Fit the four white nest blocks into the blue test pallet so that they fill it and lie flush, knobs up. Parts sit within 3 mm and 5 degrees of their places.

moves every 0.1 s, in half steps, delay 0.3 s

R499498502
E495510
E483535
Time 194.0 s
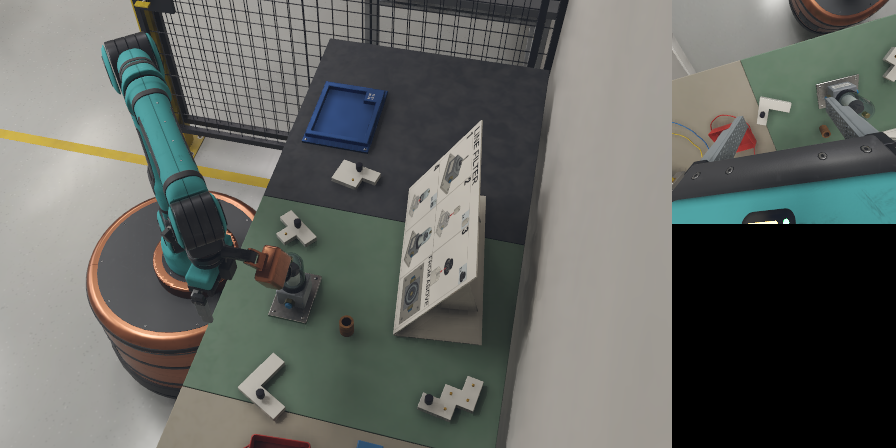C553 R431804435500600500528500596110

E466570
E451603
E441623
E440625
E448607
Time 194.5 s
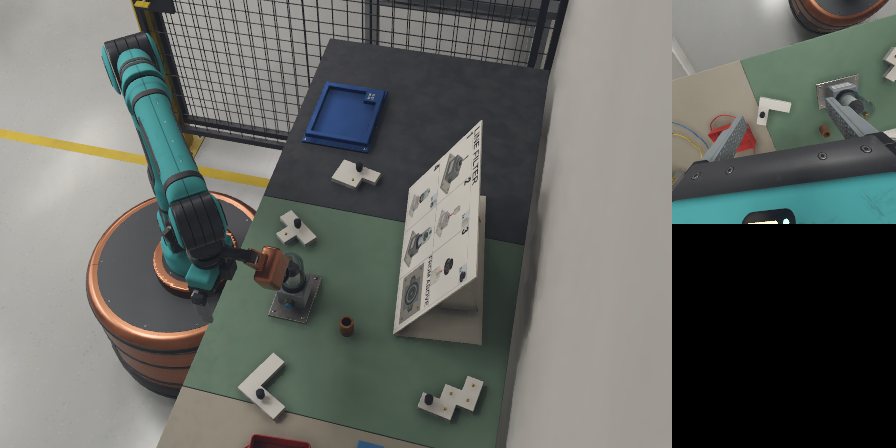C553 R431804435500600500528500596110

E465573
hold
hold
hold
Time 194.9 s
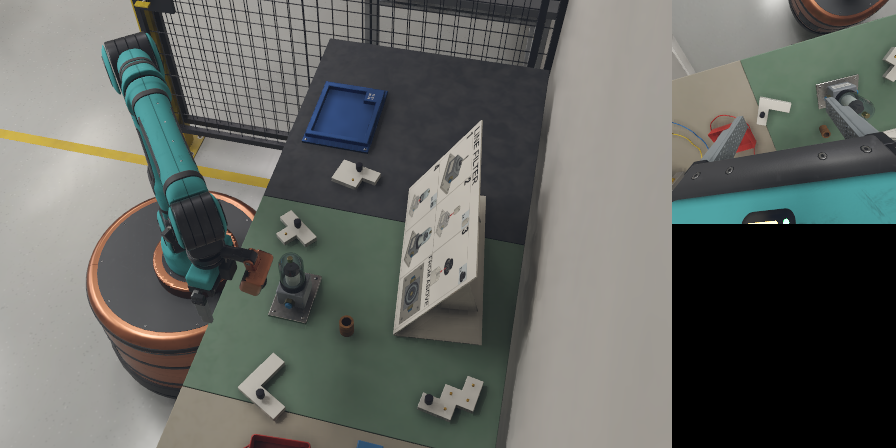C553 R431804435500600500528500596110

hold
hold
hold
R508498521500496500483
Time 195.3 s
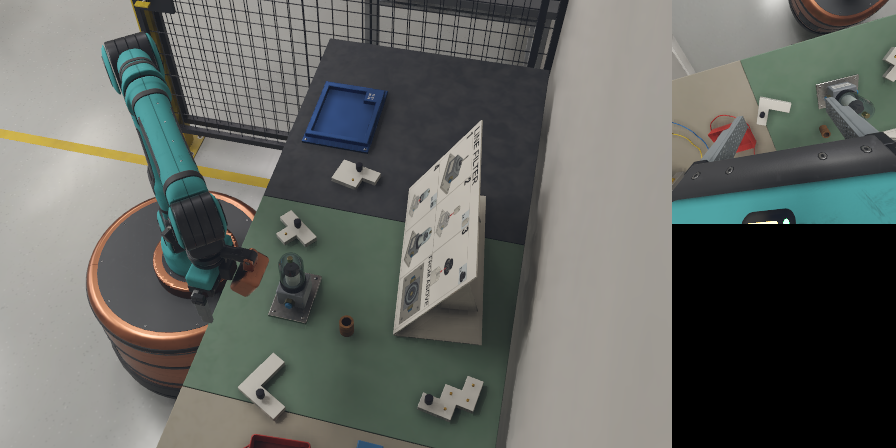C553 R431804435500600500528500596110

R521500542500492500465
R537502572500488500500
R549504595500484500475
R561506617500478500500
R569506630500476498483
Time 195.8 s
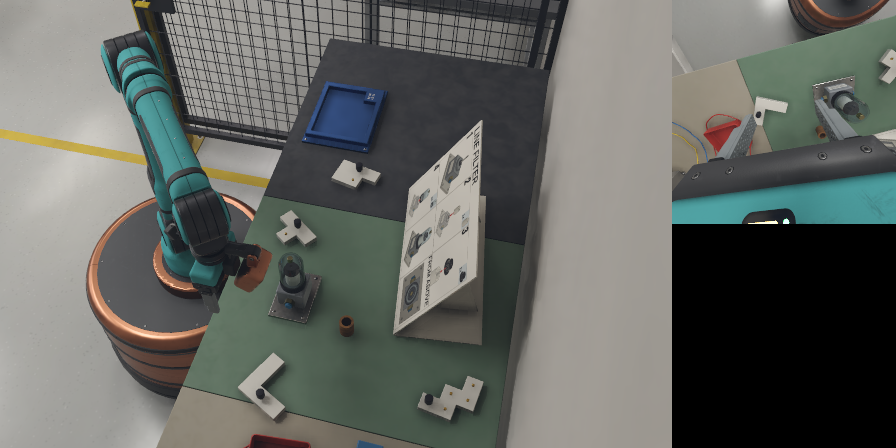C553 R434804441500600500525500597075

R574508638500474498500
R575508640500474498500
R575508642500474498500
R576510642502474498500
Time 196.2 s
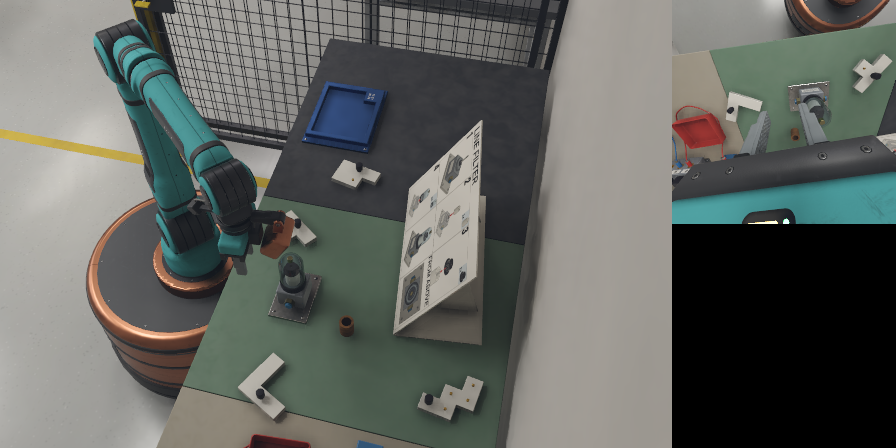C553 R445806460500600500512500599041

R576510641502474498500
R575510640502474500500
R576510641502474500500
R576512642502474498500
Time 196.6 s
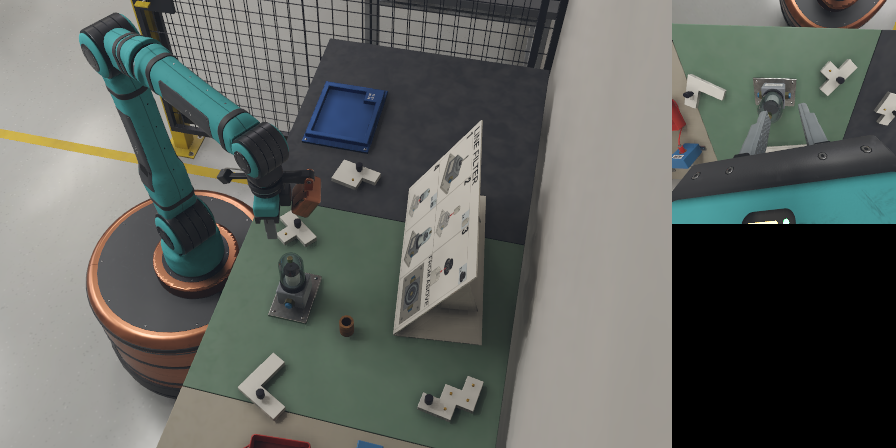C553 R458808484500600499497501600041

R575514641502474498500
R574518640502474498500
R574524638502474498500
R576528638502474498500
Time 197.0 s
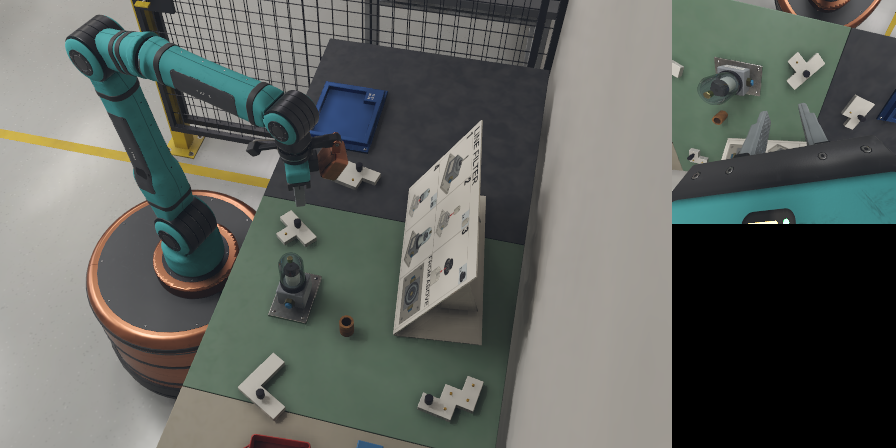C553 R470810507499600499482501598041

R576536636502474499500
R574542635502472499500
R571556631503474499500
R567568625501474498500
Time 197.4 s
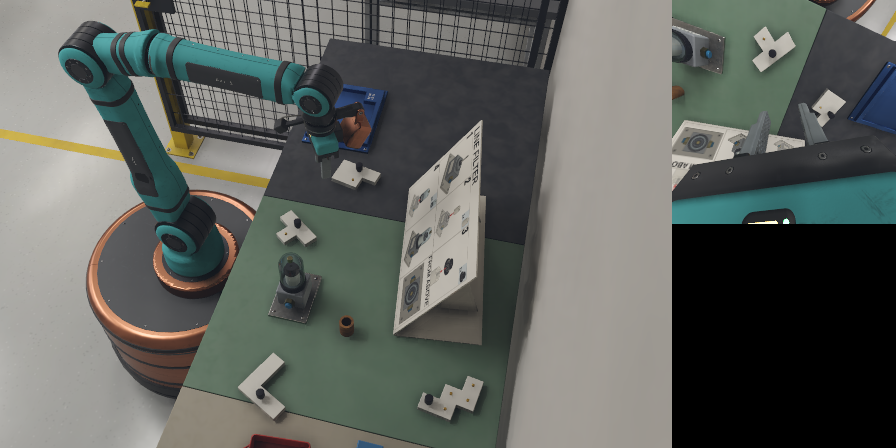C553 R483814529499600499467501594041

R559582609501476498500
R551592593501476498500
R535594566503480499500
R523590543503484499500
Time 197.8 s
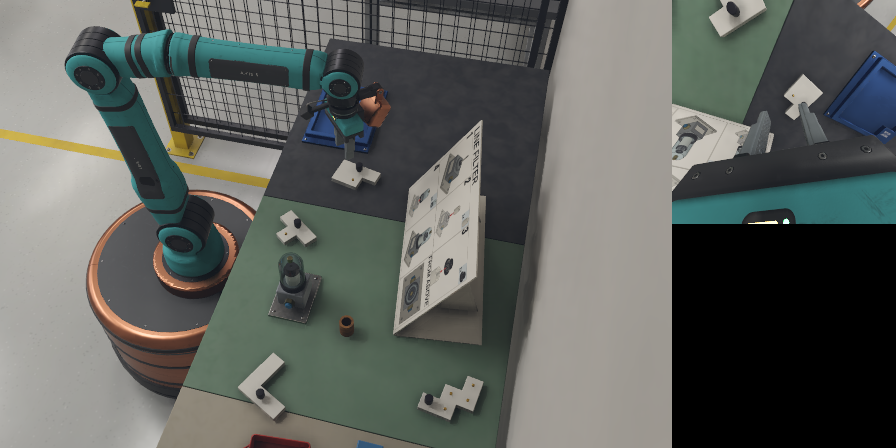C553 R494825550499600499453501588041

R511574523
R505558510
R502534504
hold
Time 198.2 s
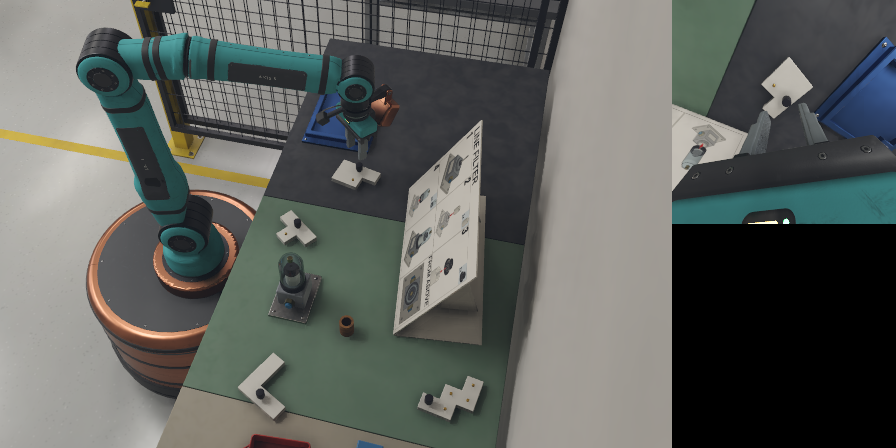C553 R499839559499600499445500584041

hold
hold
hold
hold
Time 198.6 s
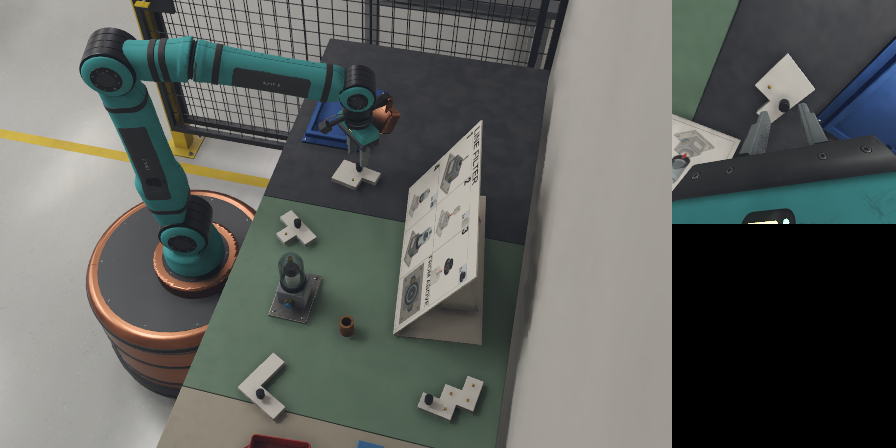C553 R500845560499600500444500583041

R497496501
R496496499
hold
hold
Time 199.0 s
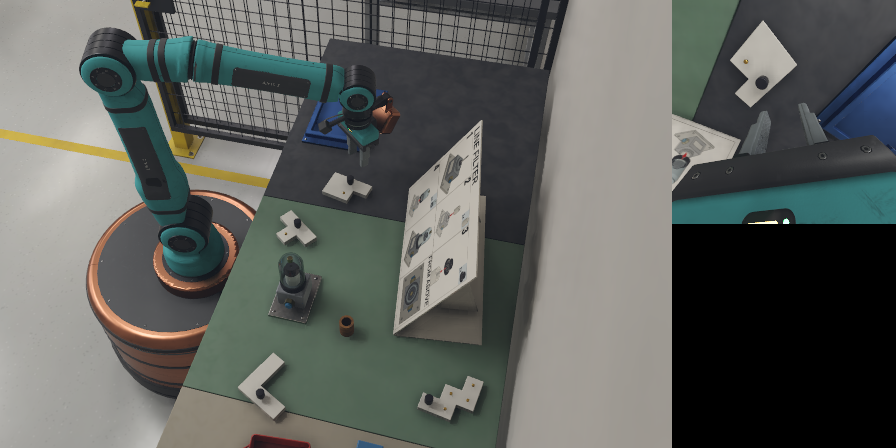C553 R500845560500600500444500583041

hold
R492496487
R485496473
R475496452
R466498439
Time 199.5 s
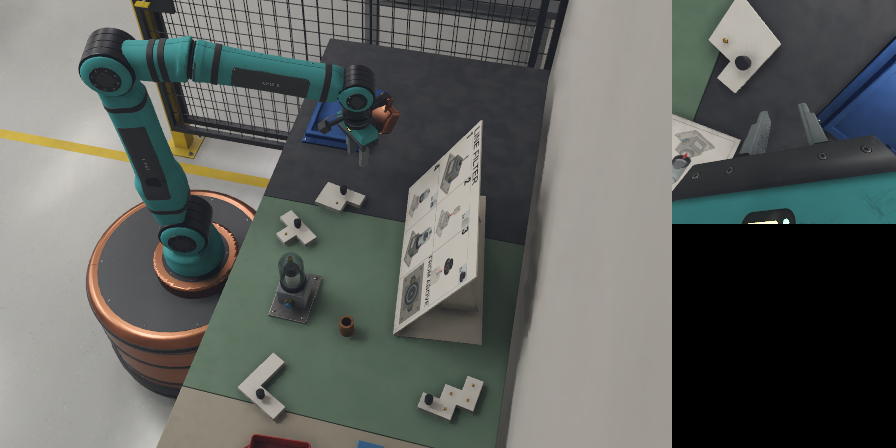C553 R500845560500600500444500583041

R461502428
R460506427
R466520439
R476532457
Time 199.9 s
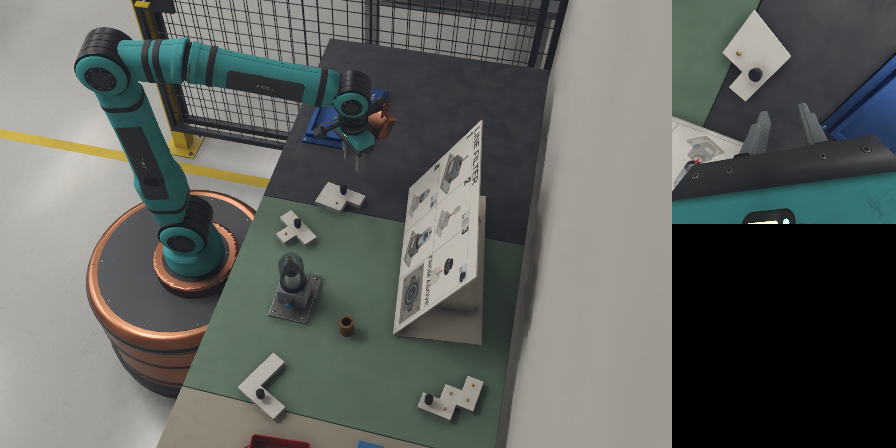C553 R496845552500600500444500583041

R487544477
R492542490
R497536498
R498526499
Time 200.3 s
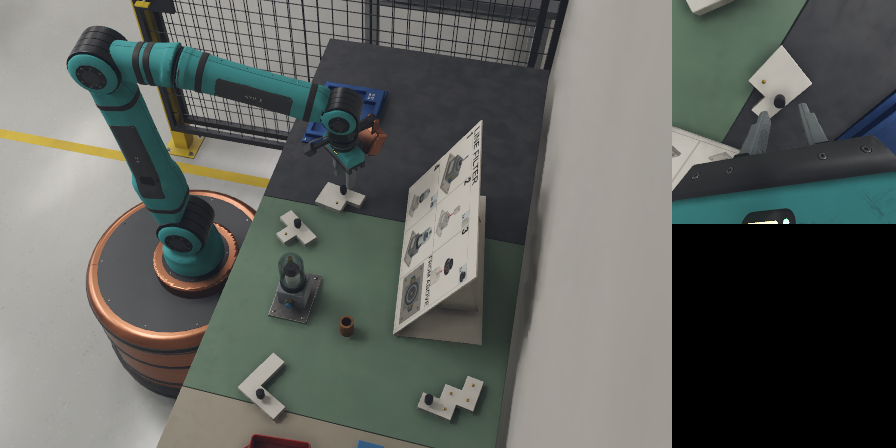C553 R491848542500600500444500583041

R498514499
R498506499
R497500501
R499498502500500500460
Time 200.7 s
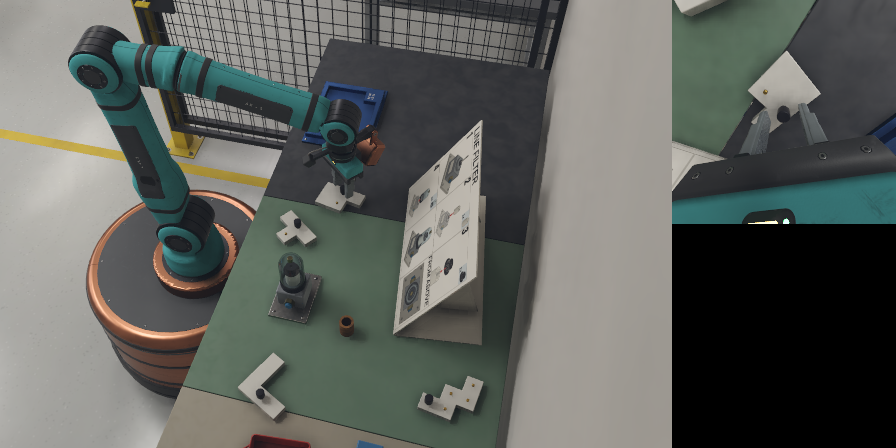C553 R490854542500600500444500583041

hold
hold
hold
R497498501
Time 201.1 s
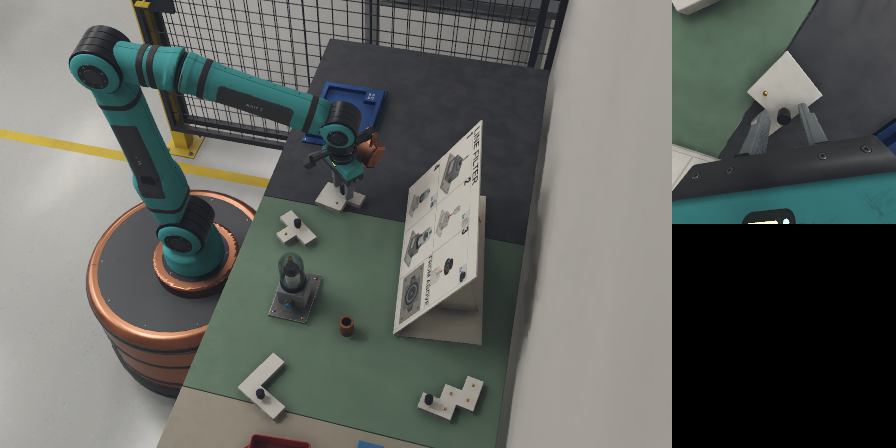C553 R490855542500600500444500583028

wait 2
R497484501
R497468501
R498444499
R498426503
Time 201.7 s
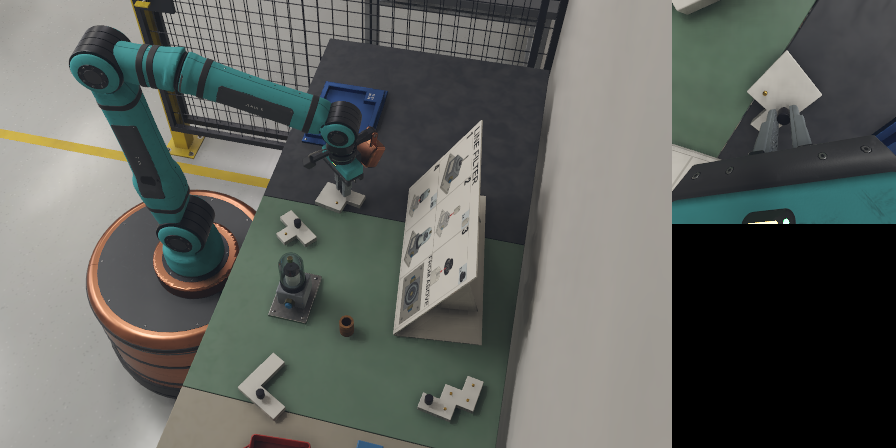C553 R490855542500600500444500583017

R499408519500498500500
R498400542500496500500
R499406577500492500500
R499422608500490500500
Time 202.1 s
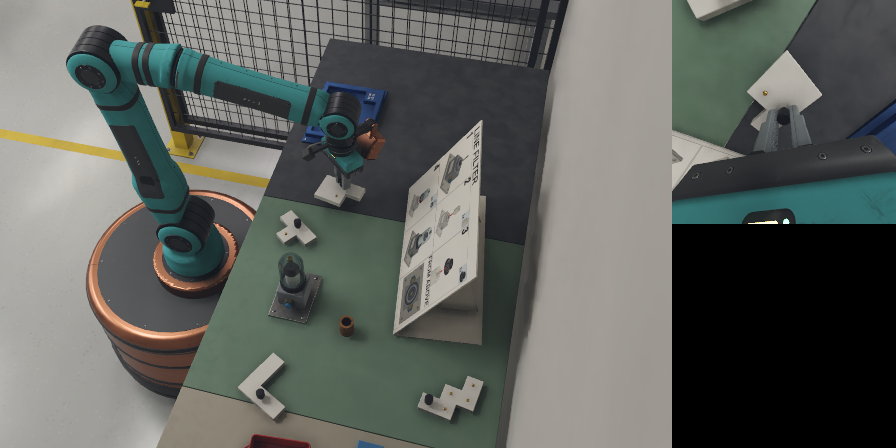C553 R490844542500600500444500583017

R499446631500490500500
R499464642500490500500
R499476646502490501500
R497484649502490501500
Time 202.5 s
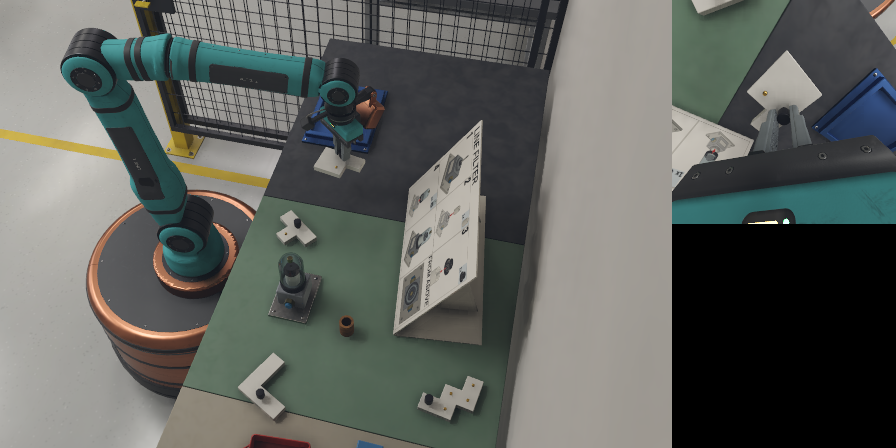C553 R490832554500600499441501581017

R498492648503490500500
R497496650503490500500
R498502649503490500500
R498508649502490501500
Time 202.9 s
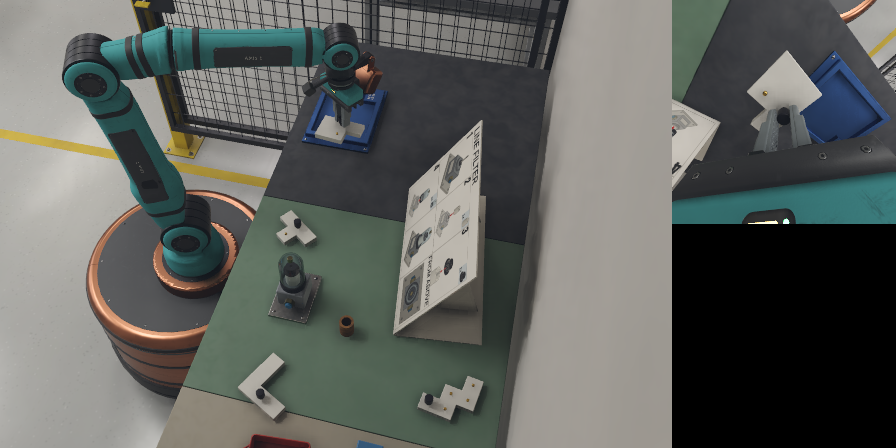C553 R490828578500600499436501577017

R498516647501490501500
R498526644501490501500
R497540635503492500500
R498558617501492501500
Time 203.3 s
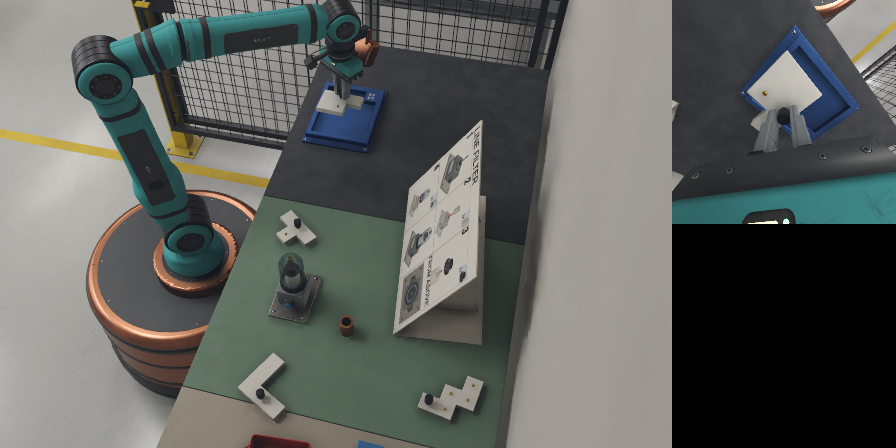C553 R490828603500600499432501573017

R497570582
R498576549
R498566521
R497554508501500499500
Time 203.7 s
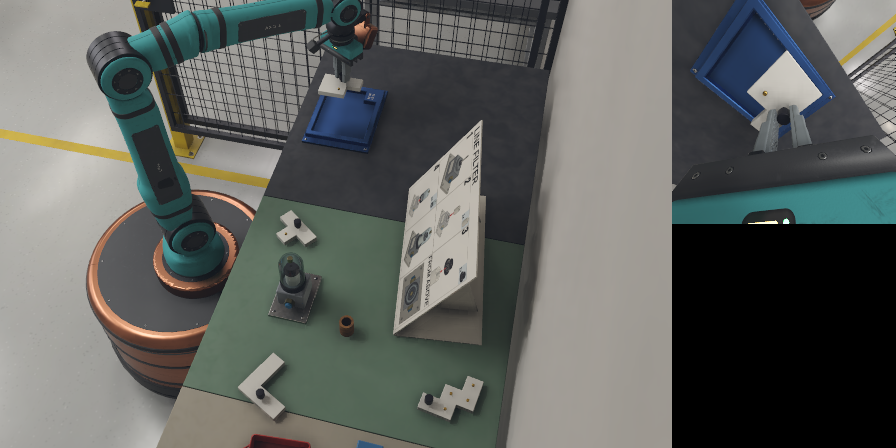C553 R490835625499600499429500570017

R497532503
hold
hold
R497496497
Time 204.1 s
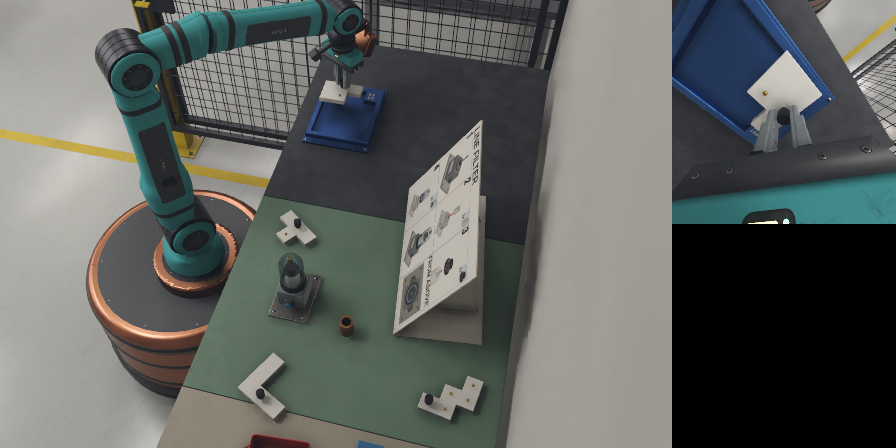C553 R490847629499600499428500569017

hold
hold
hold
hold
hold
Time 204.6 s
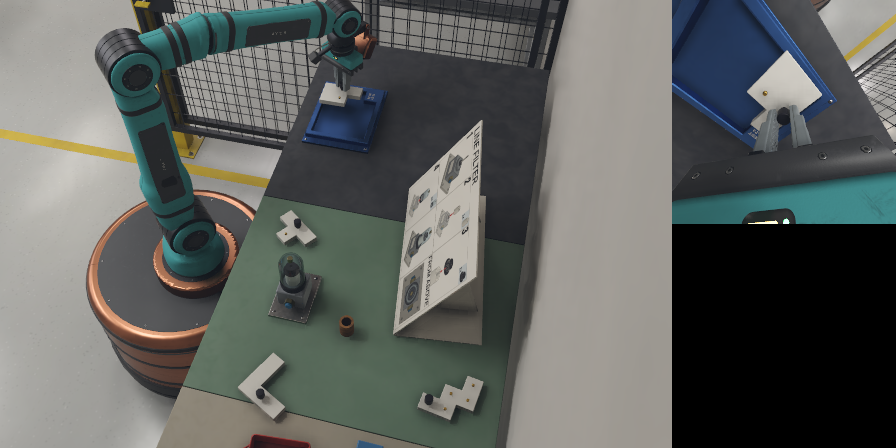C553 R490848629499600500428500569017

R499496501
R503496506
R506496509
R508498509
R508498509
R507500507501502499500
R504502504
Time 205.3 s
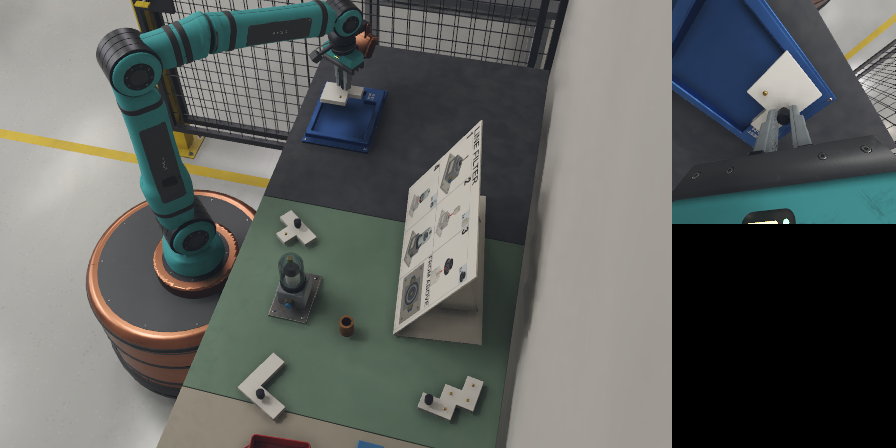C553 R491848630499600500428500569017

R501504501
R499506499
R497508500
R497510500
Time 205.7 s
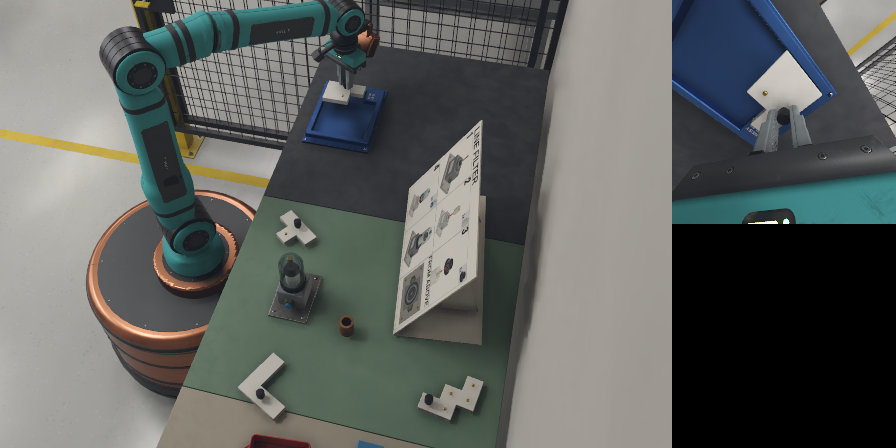C553 R492848631500600500429500570017

R497510500
R499510499
R497510497
R497510497
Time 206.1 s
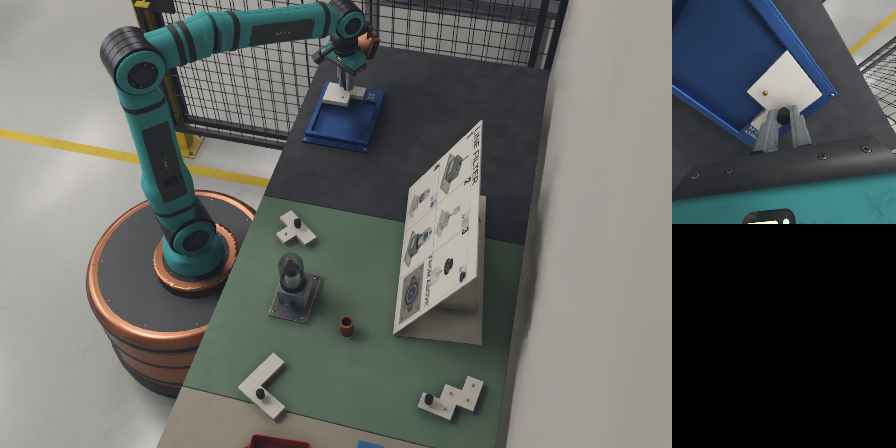C553 R492850632500600500429500570017

R497508497
hold
hold
hold
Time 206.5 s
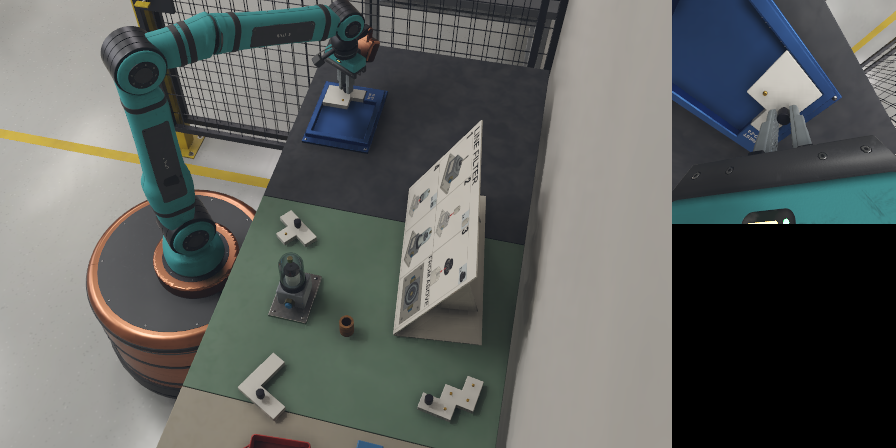C553 R492853631500600500429500570017

R497498500500500500515
hold
hold
hold
hold
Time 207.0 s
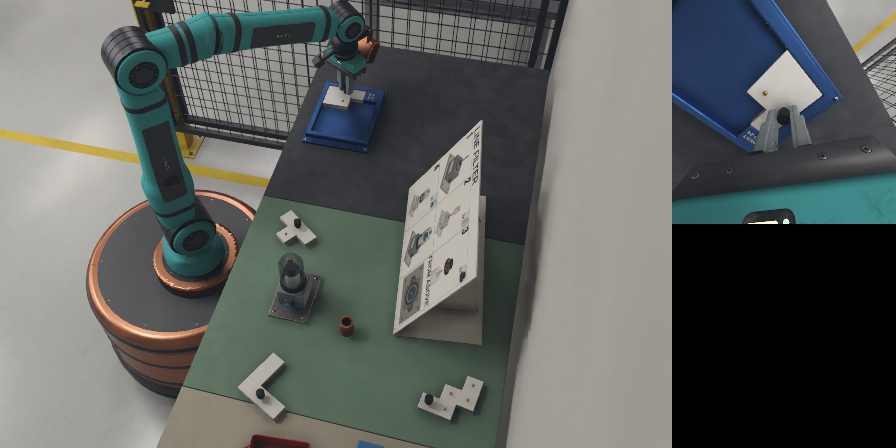C553 R492853631500600500429500570020

hold
R499482499
R499466499500498500500
R497440494500494500500
R496422487500490500500
R494404470500480500500
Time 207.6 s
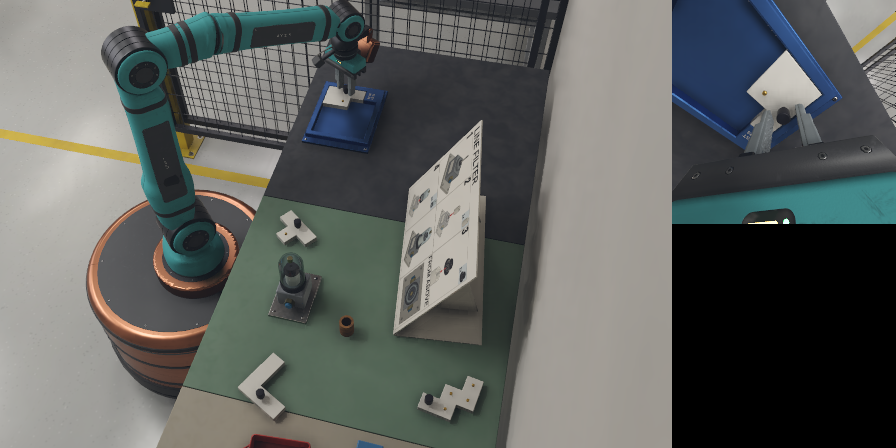C553 R492851631500600500429500570032

R490392449499470501503
R486384424497462503500
R485380407497456503500
R484382398497454502500
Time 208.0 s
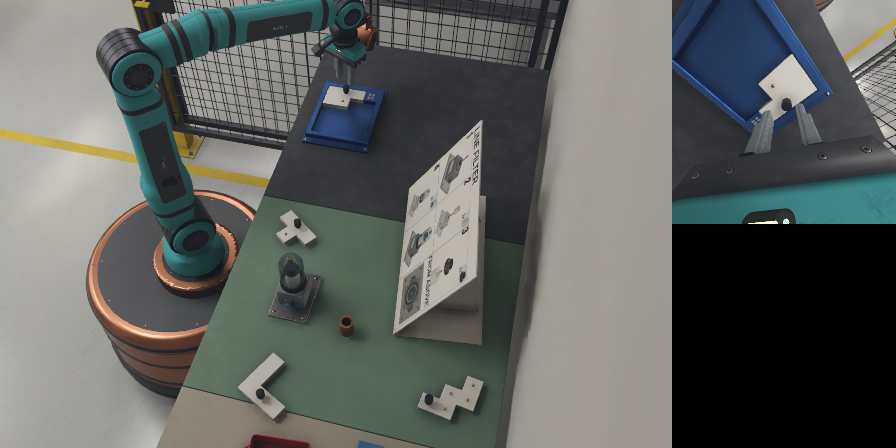C553 R492840629500600500424500565033

R483384393496454500503
R481388388496454500500
R482388386494454501500
R482392383494454502500
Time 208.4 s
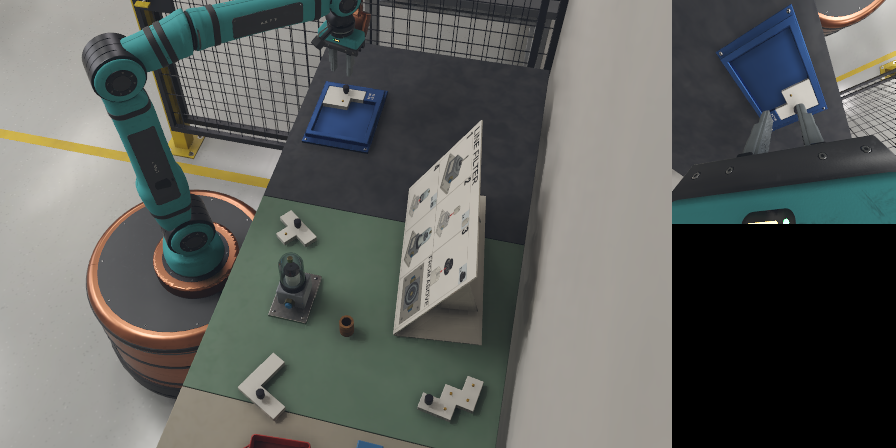C553 R490820614499600499410499544038

R482392382494454502500
R482394381494454501500
R481396379494454501503
R481398379494454501500
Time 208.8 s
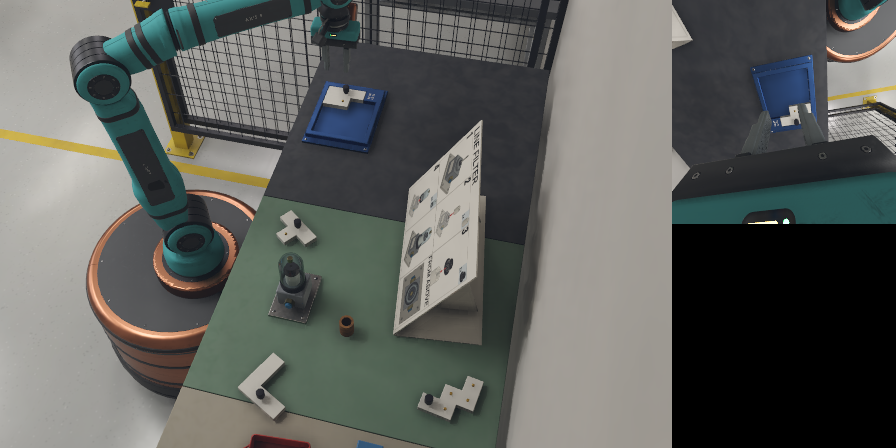C553 R487800593499600496401500515038

R482398380494456500500
R483402383496456500500
R484408390496460500500
R487420402496464499500
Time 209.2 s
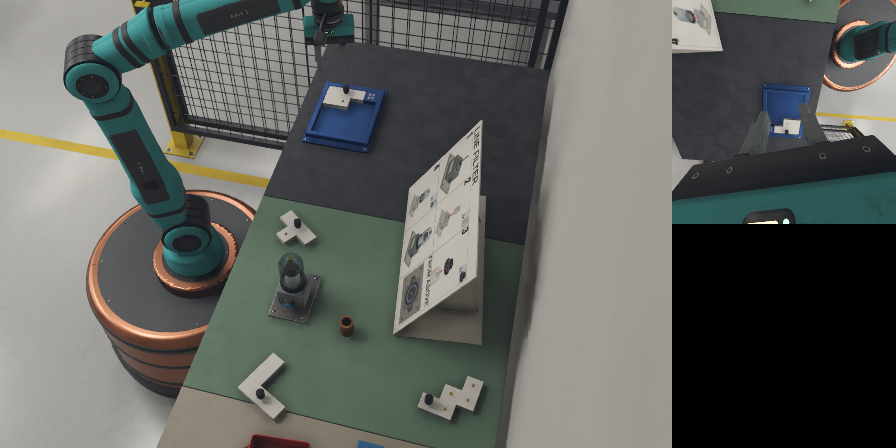C553 R484783573501600494401500489041

R487432419494472499500
R489446438496482499500
R493460453
R495476473
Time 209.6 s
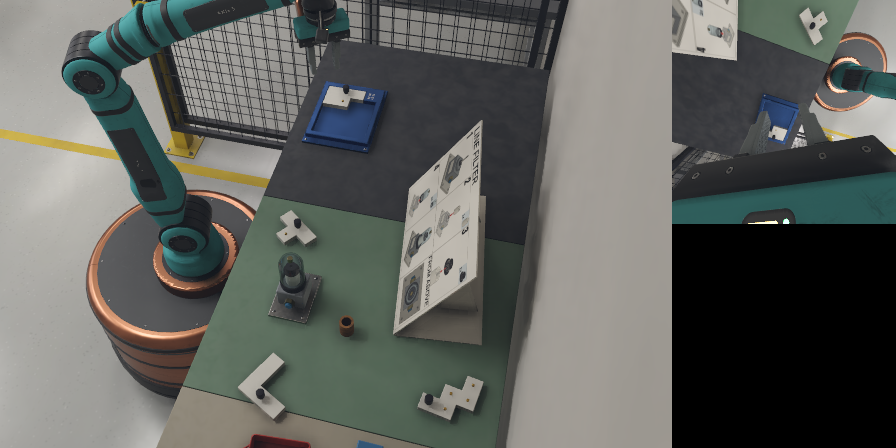C553 R482770558502600493405500469041

R497488486
hold
hold
hold
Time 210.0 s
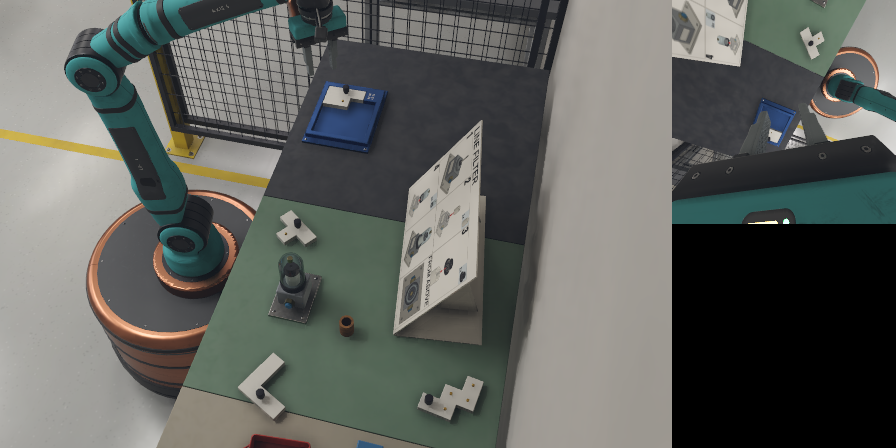C553 R481764551503600492407500464041

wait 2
B499496500
B497484500
B494468500
B491457500
B491457501
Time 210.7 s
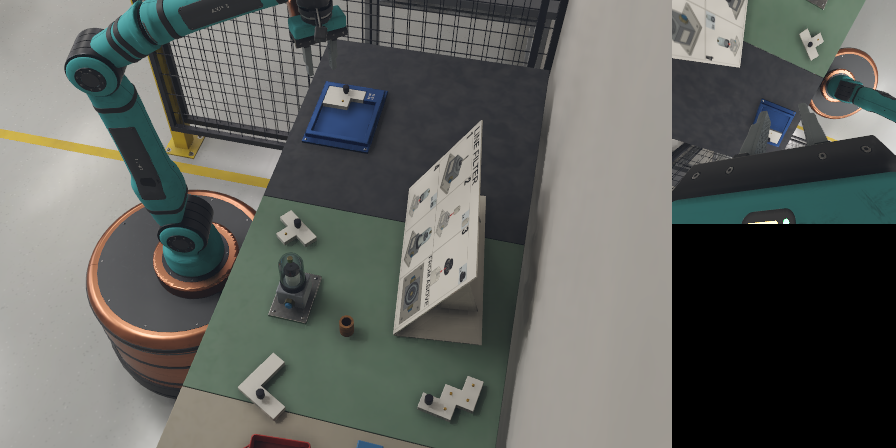C553 R481764550503600492407500464041

B493468501
hold
hold
hold
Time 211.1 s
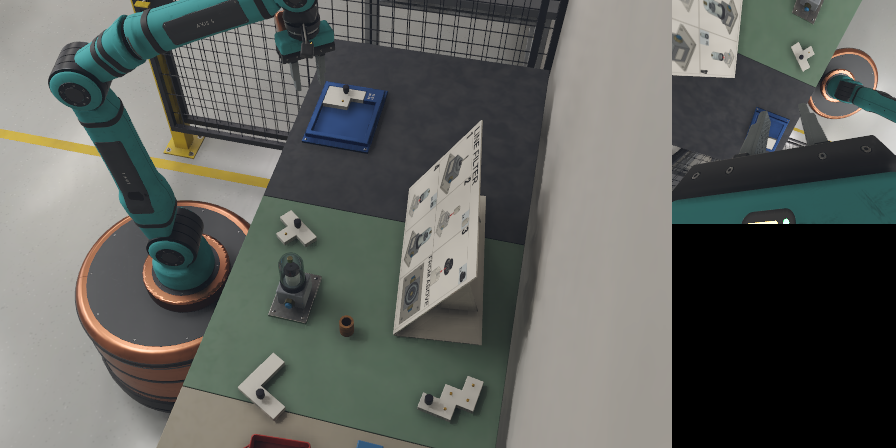C553 R473764535503600492407500464041

hold
hold
hold
hold
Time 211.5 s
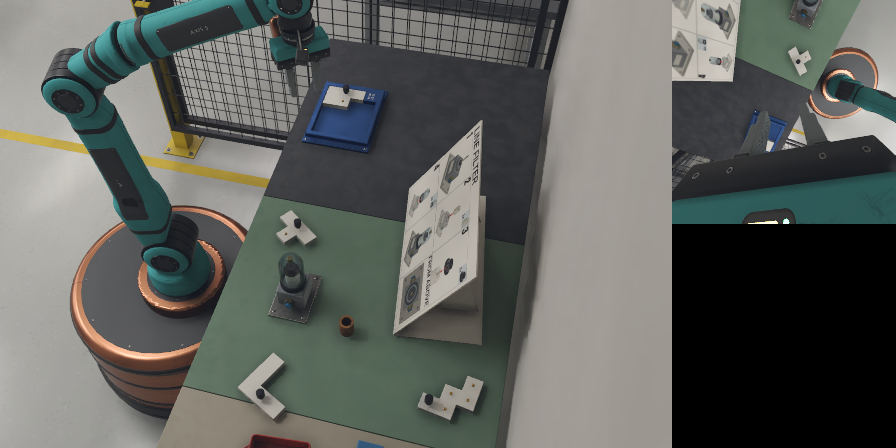C553 R473764534503600492407500464041

R505506482
R514516463
R528530434
R540540413502500501500
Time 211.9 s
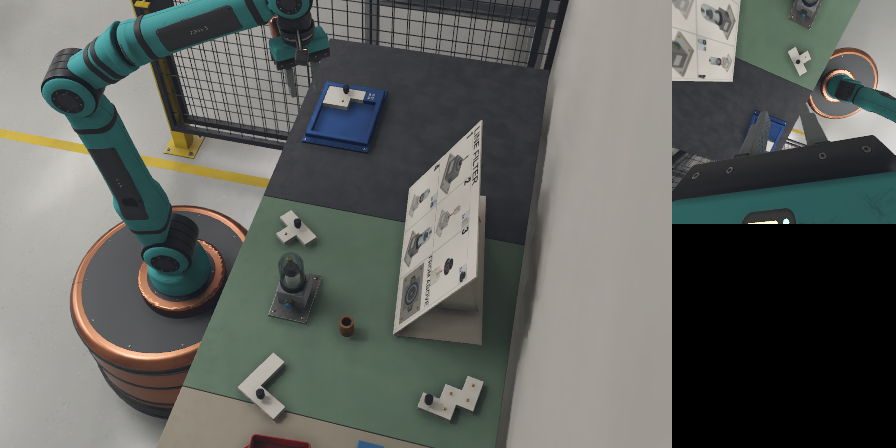C553 R472764534503600492407500464041

R549550390
R554556377502500501500
R557558370
R558560366502500501500
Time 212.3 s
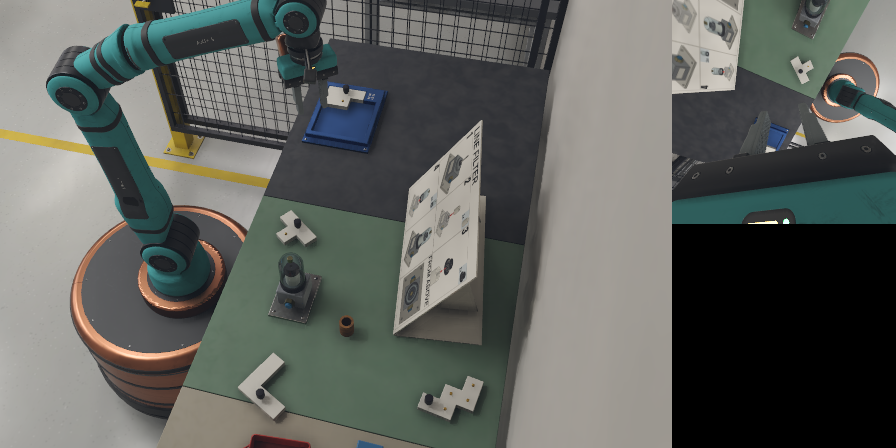C553 R479770521503600493407500464041

R558560366
R559562364
R558560366500500500500
R558560366
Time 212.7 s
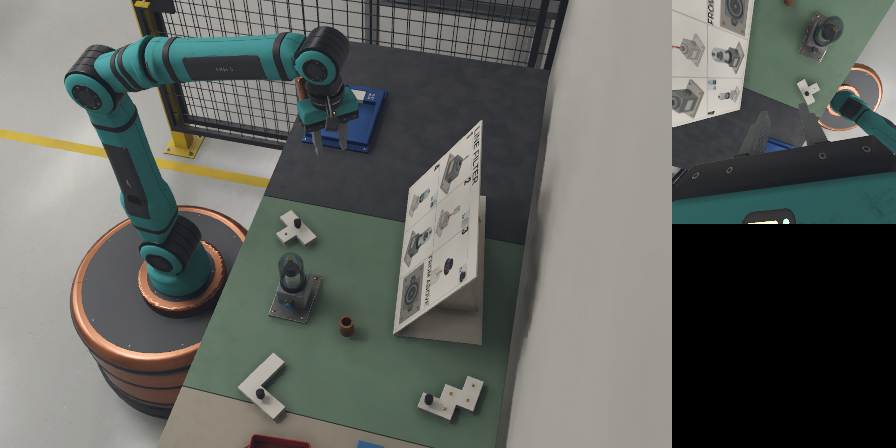C553 R488780499502600495407500464041

R560560367500500500500
R560562367500500500500
R560562367502500501500
R560562367
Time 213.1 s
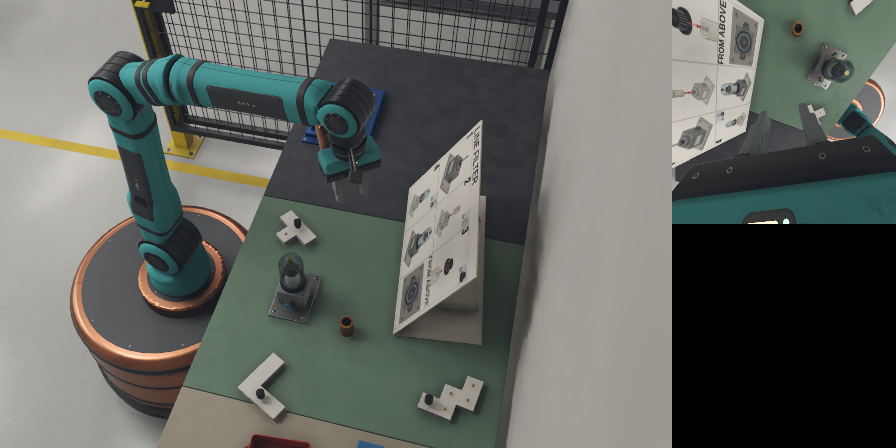C553 R499791477502600496407500464041

R560562369
R559564371500500500500
R559564370500500500500
R556568372
